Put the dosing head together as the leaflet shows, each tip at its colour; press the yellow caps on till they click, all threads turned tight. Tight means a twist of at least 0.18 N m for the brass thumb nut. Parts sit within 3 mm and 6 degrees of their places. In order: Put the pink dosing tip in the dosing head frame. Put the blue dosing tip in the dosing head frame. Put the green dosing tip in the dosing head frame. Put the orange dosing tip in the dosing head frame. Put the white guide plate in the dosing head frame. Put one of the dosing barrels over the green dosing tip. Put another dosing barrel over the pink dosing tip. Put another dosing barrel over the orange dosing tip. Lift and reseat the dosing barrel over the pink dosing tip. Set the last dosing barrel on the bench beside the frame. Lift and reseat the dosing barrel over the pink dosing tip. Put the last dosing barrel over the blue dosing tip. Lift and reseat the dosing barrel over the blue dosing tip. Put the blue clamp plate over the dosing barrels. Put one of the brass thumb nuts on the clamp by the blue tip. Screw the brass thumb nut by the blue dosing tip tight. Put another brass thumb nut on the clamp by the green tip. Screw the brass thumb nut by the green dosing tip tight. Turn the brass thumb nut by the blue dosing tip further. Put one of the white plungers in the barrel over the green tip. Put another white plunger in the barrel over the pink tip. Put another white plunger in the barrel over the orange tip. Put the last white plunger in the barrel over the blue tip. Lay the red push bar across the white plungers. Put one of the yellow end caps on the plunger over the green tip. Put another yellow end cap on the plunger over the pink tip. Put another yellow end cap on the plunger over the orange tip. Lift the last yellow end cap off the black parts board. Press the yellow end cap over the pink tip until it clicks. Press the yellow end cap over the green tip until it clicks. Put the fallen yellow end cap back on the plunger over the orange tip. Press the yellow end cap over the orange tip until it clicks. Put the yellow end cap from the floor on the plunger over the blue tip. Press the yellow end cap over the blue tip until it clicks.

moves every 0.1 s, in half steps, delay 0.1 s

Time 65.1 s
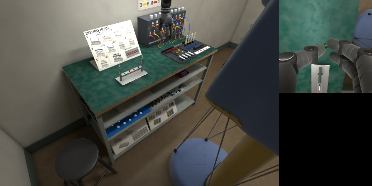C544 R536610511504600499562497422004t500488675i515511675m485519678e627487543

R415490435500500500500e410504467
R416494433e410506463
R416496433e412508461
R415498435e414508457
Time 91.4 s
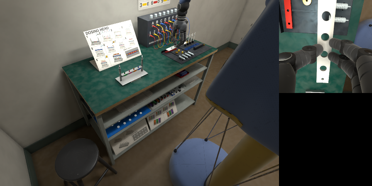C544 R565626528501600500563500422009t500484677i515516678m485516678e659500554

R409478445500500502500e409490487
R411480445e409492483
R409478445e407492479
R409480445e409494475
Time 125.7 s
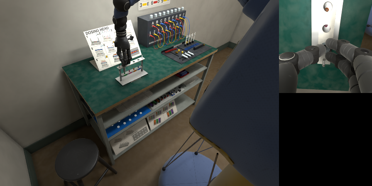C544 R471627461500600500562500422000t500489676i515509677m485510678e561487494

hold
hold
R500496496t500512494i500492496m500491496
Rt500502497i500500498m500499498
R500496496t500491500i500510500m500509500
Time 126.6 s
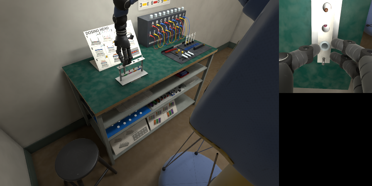C544 R472623461500600500561500421023t500476677i515522678m485522678e564484494

R552452533502516498500e557470519
R574466544500522498500e570482532
R583482553500526498500e578492540
R587496555502528498500e576502540
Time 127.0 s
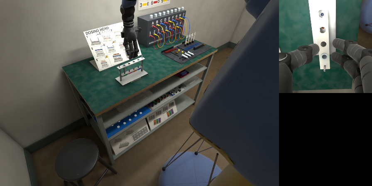C544 R486616471500600501548501412024t500476677i515523678m485522678e579479500

R585502553502530496500e574506538
R583506551502530496500e572510536
R585508553504532496500e576512536
R585510553504534498500e576516534
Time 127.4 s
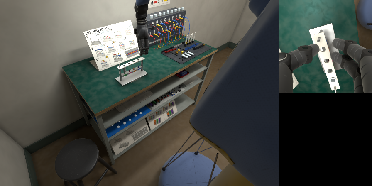C544 R506617484502600502526502403024t500476677i515523678m485522678e597480509

R585512553504534498500e582536543
R585514553504534496500e585554549
R585518553504536496500e582546539
R581518553504536498500e579530526
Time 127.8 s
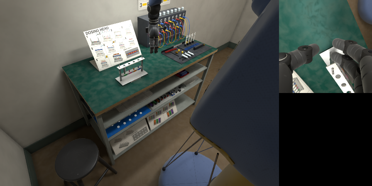C544 R525621497504600504499504400024t500476677i515523678m485522678e617488517

R581518549504536498500e577524520
R583518551504536498500e577524516
R581520551504534498500e577526514
R583522553506536498500e577530512
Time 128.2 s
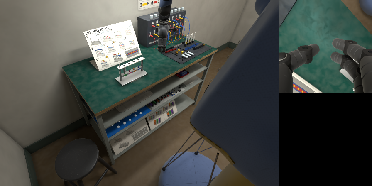C544 R544626508506600505472506404024t500476677i515523678m485522678e635493521

R583522551506536498500e578530510
R583524551506534498500e578532508
R581524551506532498500e576532504
R581526551506530498500e576534502
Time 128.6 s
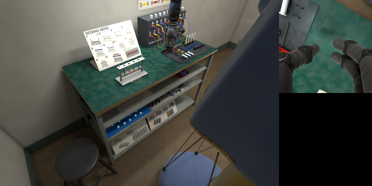C544 R562632521508599507448510415024t500476677i515523678m485522678e653500523

R581526551504530498500e576536500
R581530551504528498500e574536498
R579532548506526500500e570538496
R574532546506522500500e564534494
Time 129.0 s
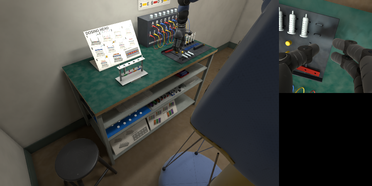C544 R580639533509599508431512429024t500476677i515523678m485522678e670507522

R566532540504518500500e560548495
R543530526504512498500e544558502
R521526513502508498500e520544505
R506514502e508518502
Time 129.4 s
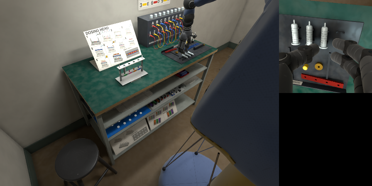C544 R591647540511599508423513437024t500476677i515523678m485522678e679517522

R500502496502500500500
hold
hold
hold
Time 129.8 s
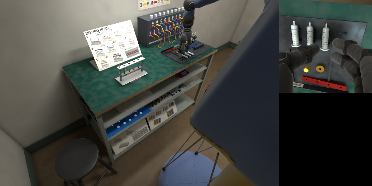C544 R591647540510599509423514437024t500476677i515523678m485522678e680517521

hold
hold
R498496498
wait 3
R502516498
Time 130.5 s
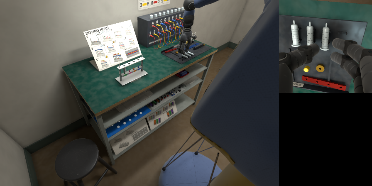C544 R591647540511599509423514437024t500476677i515523678m485522678e679517522

R504534500
R504536500e502532506
R502528498e502540506
R500520496e504532504
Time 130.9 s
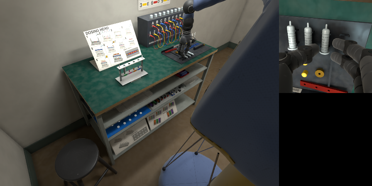C544 R592654540511599508424514437024t500476677i515523678m485522678e679523523

R500512496
Rm500501500
hold
hold
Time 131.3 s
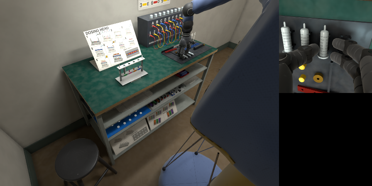C544 R592657540511599509423514437024t500476677i515523678m485522678e679525523

Rm500501500
hold
Rt500505500i500495500m500496500
hold
Rt500500499i500495500m500496500
Rt500499500i500495500m500495500
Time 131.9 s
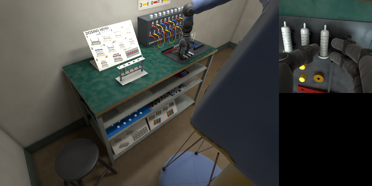C544 R592657540511599509423514437018t500478677i515519678m485519678e679524523

Ri500495500
Ri500495500m500495500
Ri500495500m500501500
Ri500494500
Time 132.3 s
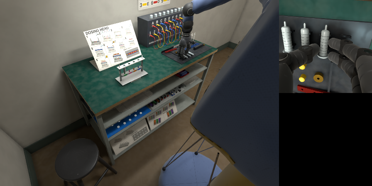C544 R591657540511599509423514437016t500477677i515514678m485516678e679524523

Rt500503499i500498499m500497499
Rt500508497i500497498m500493498
Rt500511496i500495497m500491497
Ri500494497
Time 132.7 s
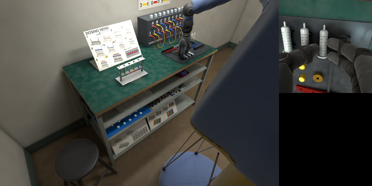C544 R592657540511599509423514437013t500478676i515512678m485515678e679524523

R500494498
R500486498
R494472494
R485454487500498504500
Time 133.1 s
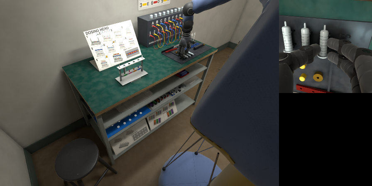C544 R592655540510599509423514437012t500479676i515512678m485515678e680524523

R467440478499494510500
R444438465501490516500e512484493
R426442454501486518500e504480496
R417448449501484522500e498492498
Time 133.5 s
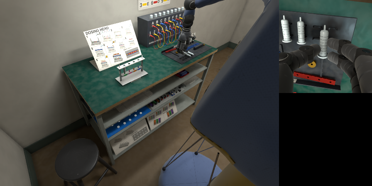C544 R582643534501600510426507433012t500479676i515512678m485515678e681519521

R415452447501484524500e504500498
R417456447501482526500e510500497
R417458447502480528500
R415458445504480530500
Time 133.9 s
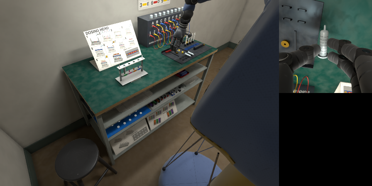C544 R563633523482598510435496424012t500479676i515512678m485515678e681518521

R415462445506480530500e510512499
R415464447506482530500e506512500
R413466445508482532500e506518502
R415468445510480533500e504518502
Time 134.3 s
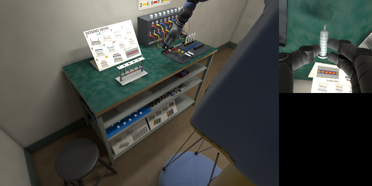C544 R543625512460591511449488415012t500479676i515512678m485515678e680519522

R417468447510480531500
R417470445510482531500
R415472445512484533500
R413474443514484533500e479534513
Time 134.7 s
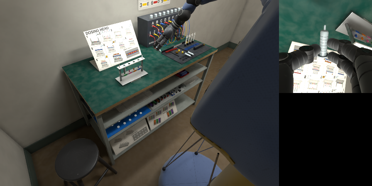C544 R524618501440579511464486408012t500479676i515512678m485515678e674522524

R413474443514484533500e473528513
R413478443514486531500e463534514
R413480441514486529500e451548517
R411482441514488529500e449548517
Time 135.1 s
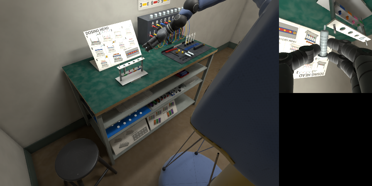C544 R504613488423563511478490403012t500479676i515512678m485515678e662528528

R411486441514490529500e437556517
R413494439515490527500e429564514
R417500439515492525500e423572512
R425518440513494521500e427586508
